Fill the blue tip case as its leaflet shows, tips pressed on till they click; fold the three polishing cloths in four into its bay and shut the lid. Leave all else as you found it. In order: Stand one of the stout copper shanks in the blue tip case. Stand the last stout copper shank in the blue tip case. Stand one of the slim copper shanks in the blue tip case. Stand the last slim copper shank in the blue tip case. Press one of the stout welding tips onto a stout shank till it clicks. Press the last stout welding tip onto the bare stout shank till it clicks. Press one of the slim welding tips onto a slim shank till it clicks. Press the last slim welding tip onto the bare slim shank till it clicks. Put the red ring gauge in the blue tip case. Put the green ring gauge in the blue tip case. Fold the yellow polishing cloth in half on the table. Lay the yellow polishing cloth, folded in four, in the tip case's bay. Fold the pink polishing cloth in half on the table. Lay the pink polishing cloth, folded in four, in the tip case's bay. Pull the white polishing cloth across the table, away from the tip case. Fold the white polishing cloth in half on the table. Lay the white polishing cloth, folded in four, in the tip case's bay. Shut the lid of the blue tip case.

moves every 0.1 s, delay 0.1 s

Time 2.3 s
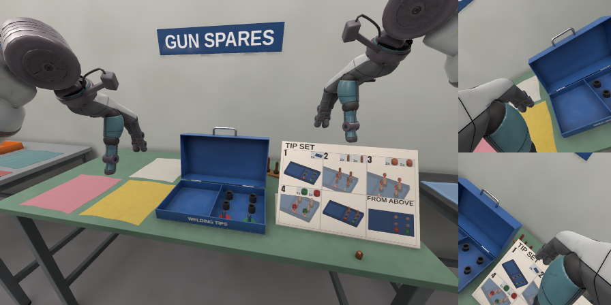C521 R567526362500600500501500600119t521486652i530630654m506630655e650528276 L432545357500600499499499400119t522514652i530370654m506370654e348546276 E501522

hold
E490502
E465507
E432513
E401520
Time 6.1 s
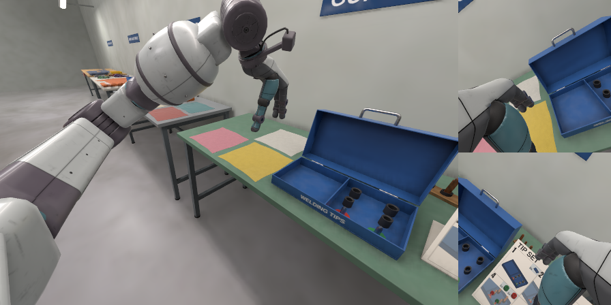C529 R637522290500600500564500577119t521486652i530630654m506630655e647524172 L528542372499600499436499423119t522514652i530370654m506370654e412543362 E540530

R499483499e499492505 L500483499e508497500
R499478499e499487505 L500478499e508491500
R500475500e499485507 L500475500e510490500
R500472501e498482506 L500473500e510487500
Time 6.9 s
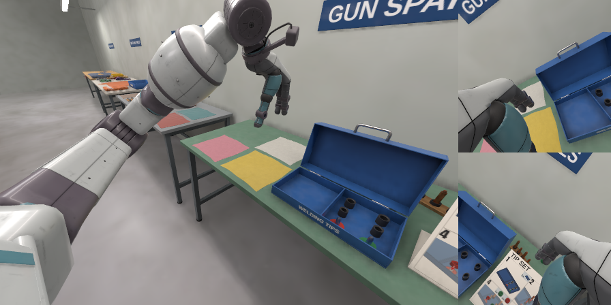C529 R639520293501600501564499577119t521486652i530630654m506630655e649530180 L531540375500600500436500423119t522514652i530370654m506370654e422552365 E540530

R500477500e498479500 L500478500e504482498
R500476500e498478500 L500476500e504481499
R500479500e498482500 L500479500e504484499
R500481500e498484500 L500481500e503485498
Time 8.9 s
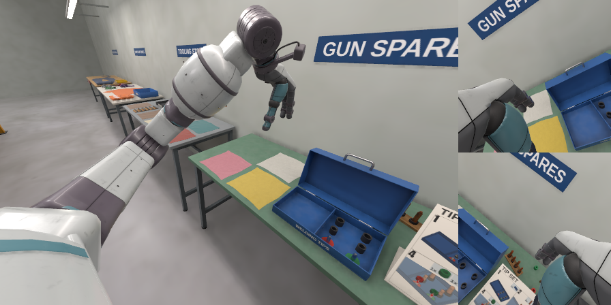C529 R647527302500600500564500577119t521486652i530630654m506630655e652535187 L538546384500600499436499423119t522514652i530370654m506370654e434564369 E540530

E477506
E447513
E412521
E384528
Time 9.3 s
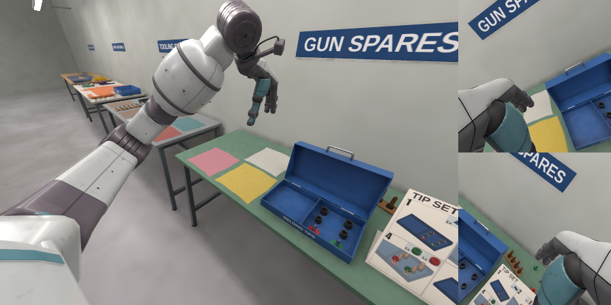C532 R632526327500600500550500587119t521486652i530630654m506630655e656534214 L511545389500600499450499413119t522514652i530370654m506370654e410563355 E530532

E369532
E370531
E387527
E419519
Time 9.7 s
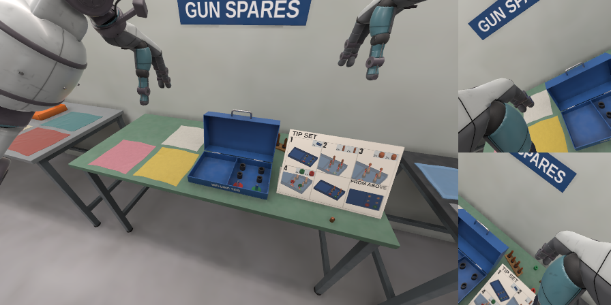C538 R571523377499600500504500600119t521486652i530630654m506630655e645532289 L436542376500600499496499400119t522514652i530370654m506370654e362561300 E502539

hold
hold
hold
hold
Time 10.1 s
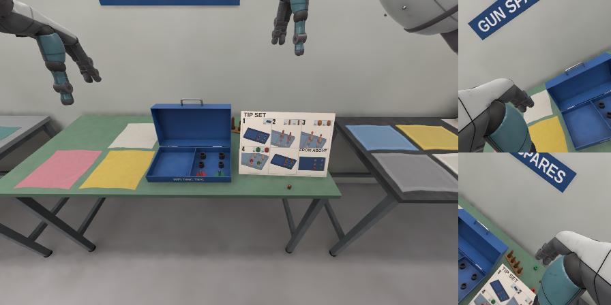C541 R538522389499600500482500598119t521486652i530630654m506630655e629531319 L406541360500600499517499402119t522514652i530370654m506370654e350560270 E490542

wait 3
B502500499
B509498498
B519496495
B531495492
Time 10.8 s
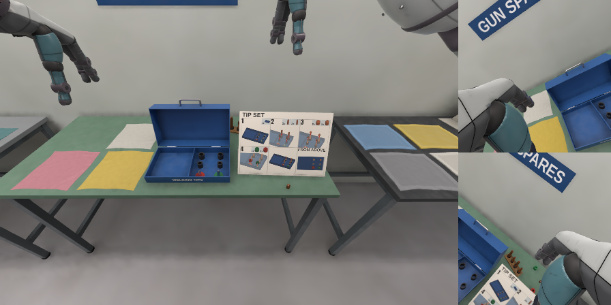C541 R538522390499600500482500598119t521486652i530630654m506630655e629531321 L406541359500600500518500402119t522514652i530370654m506370654e350560270 E490542

B541493489
B550491487
B557489485
B562488483
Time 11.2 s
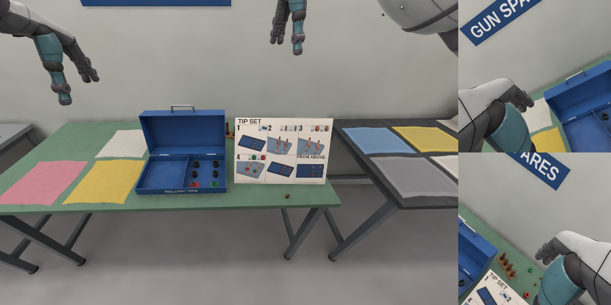C541 R538522390499600500482500598119t521486652i530630654m506630655e629531320 L406541359500600500518500402119t522514652i530370654m506370654e350560269 E490542

B565488482
B567488482
B567487482
B565487483
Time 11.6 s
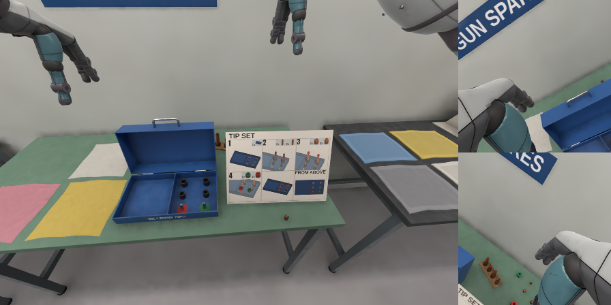C541 R538522390499600500482500598119t521486652i530630654m506630655e630531323 L406541359500600500518500402119t522514652i530370654m506370654e350560274 E490542

B560489484
B554490485
B547491487
B538493490
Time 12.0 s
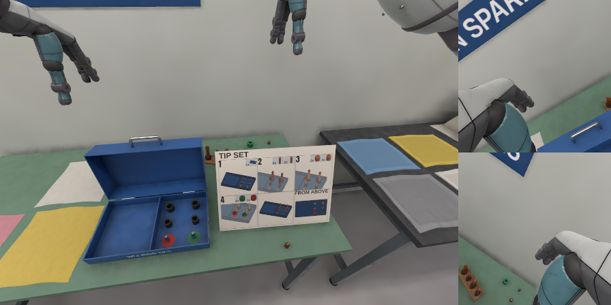C542 R538522390499600500482500598119t521486652i530630654m506630655e629530319 L406542359500600499518499402119t522514652i530370654m506370654e350560268 E490542

B528495492
L499498497500500500500 B517497495
hold
L500497495
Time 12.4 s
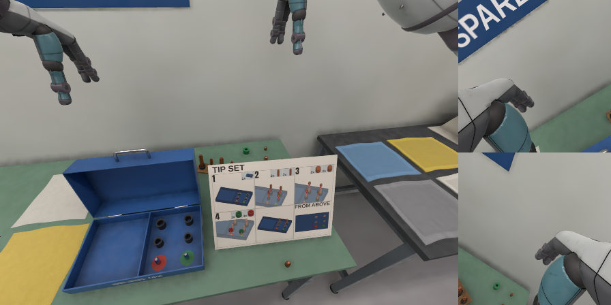C542 R538522389499600500482500598119t521486652i530630654m506630655e629530319 L405542359500600498518498402119t522514652i530370654m506370654e350559268 E490542

hold
hold
hold
hold
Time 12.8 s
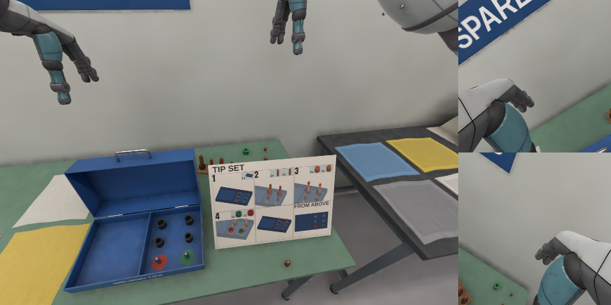C541 R538521390499600500482499598119t521486652i530630654m506630655e629531321 L405541359500600499518499402119t522514652i530370654m506370654e350560270 E490542

hold
hold
hold
hold
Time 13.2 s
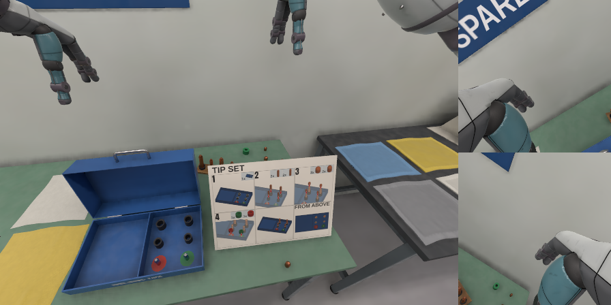C541 R538522390499600500482500598119t521486652i530630654m506630655e629531320 L405541359500600499518499402119t522514652i530370654m506370654e350559269 E490542

hold
Re503494497
Re506485493
Re508479490
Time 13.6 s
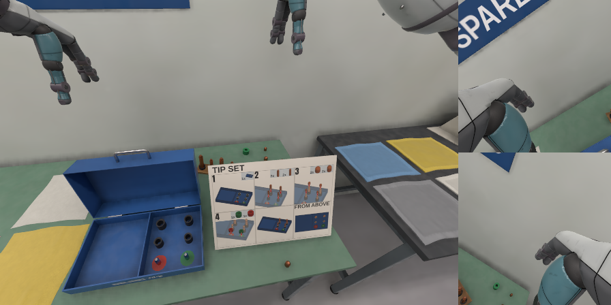C541 R538522389499600500482500598119t521486652i530630654m506630655e629530319 L405541359500600499518499402119t522514652i530370654m506370654e350559269 E490542

Re509480489
Re509479488
Re508479489
Re507480489
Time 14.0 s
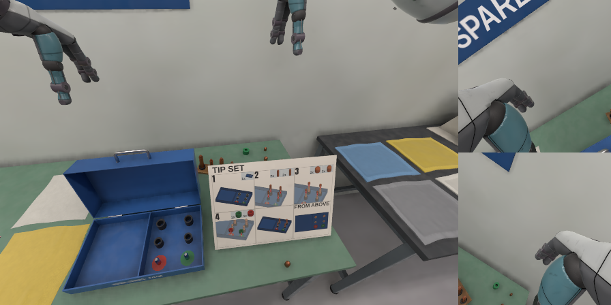C541 R538522390500600500482500598119t521486652i530630654m506630655e633521315 L405541359500600499518499402119t522514652i530370654m506370654e350560269 E490542

Re506481489 Le499497497
Re506479488 Le500500501
Re505480488
Re504481489
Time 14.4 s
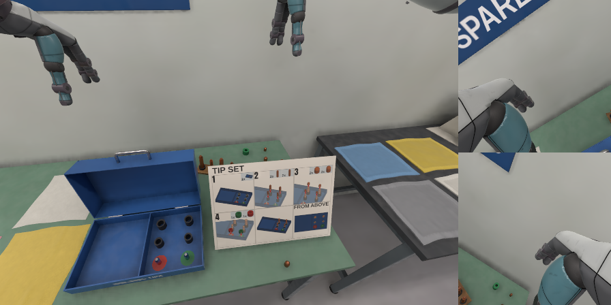C541 R538523390500600500482500598119t521486652i530630654m506630655e635513311 L405542360500600499518499402119t522514652i530370654m506370654e350560269 E490542

Re503478488
Re502480489
Re501480489
Re501480489
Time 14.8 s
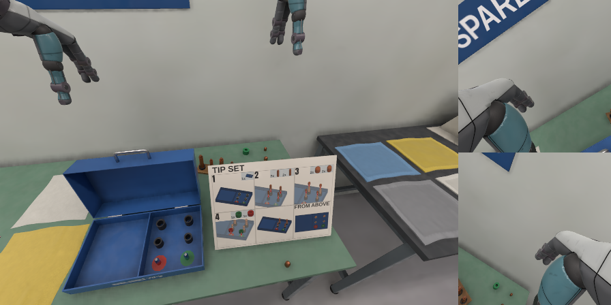C541 R538522390500600500482500598119t521486652i530630654m506630655e637504306 L405541359500600499518499402119t522514652i530370654m506370654e350560269 E490542

Re500480489
Re500481489
Re499481489
hold
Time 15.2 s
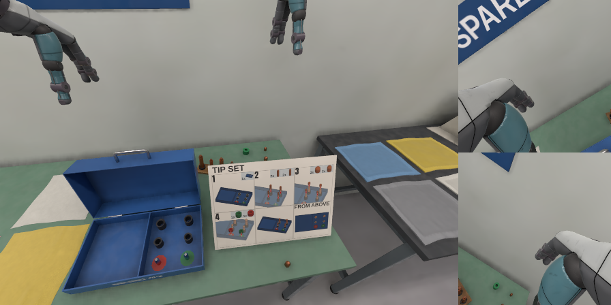C541 R538522390500600500482500598119t521486652i530630654m506630655e636493300 L405541359500600499518499402119t522514652i530370654m506370654e350559269 E490542

Re500494496
hold
hold
R500500500
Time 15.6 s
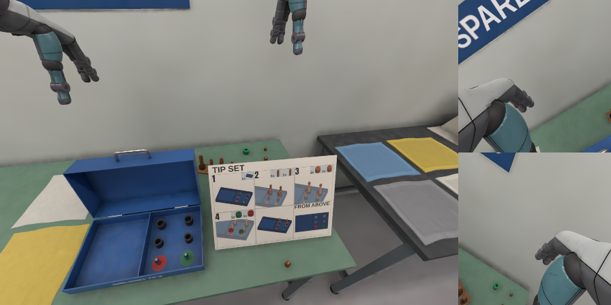C541 R538522390499600500482500598119t521486652i530630654m506630655e636492299 L405541359500600499518499402119t522514652i530370654m506370654e350559269 E490542

hold
R498501500t500503501i500497501m500497500
R496503500500499500500t500506501i500493501m500493500e499504504
R492508501500497500500t500510501i500490501m500490500e499512509
R487513502500495500500t500511501i500490500m500489500e497514512
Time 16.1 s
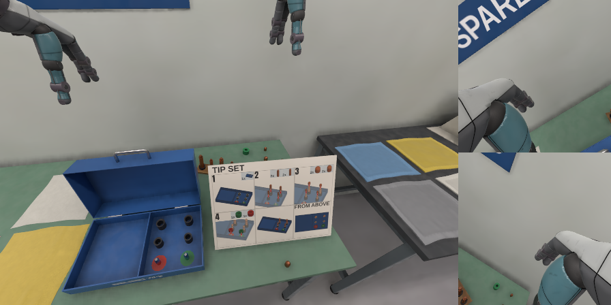C541 R537522390499600500482500598117t521489653i530626655m506627654e636492300 L406541359500600499518499402119t522514652i530370654m506370654e350559269 E490542

R482519503500494500500t500511500i500491500m500489500e494509512
R477520503500494500500t500510500i500490500m500489500e492504511
R475522503500493500500t500510500i500490500m500489500e490504512
R475523503500492500500t500510500i500490500m500489500e490505512
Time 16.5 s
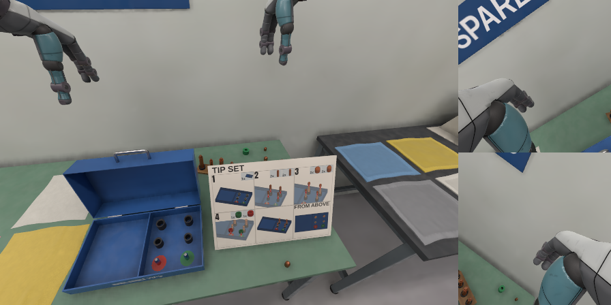C541 R530529390500600500474500597089t522503653i530613655m506613654e634496304 L405541359500600499518499402119t522514652i530370654m506370654e350560269 E490542

R476523503500492501500t500511500i500490500m500489500
R476522503500493501500t500510500i500489500m500489500
R476523503500493500500t500509500i500489500m500489500
R475522503500493500500t500509500i500489500m500489500
